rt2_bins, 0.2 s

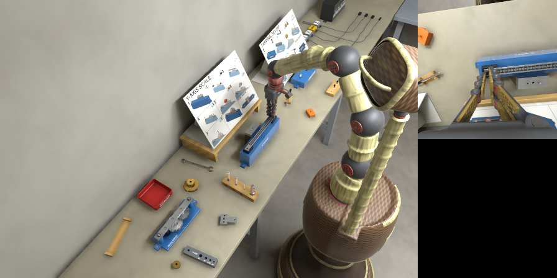R 498 -231 122, 1 0 -100, 15 99 0, 7. Base. Camera 13 1050 1472, 38 -54 -75, -86 -51 -7

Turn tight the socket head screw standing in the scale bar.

0 127 127 127 129 127 39 255 128 128 128
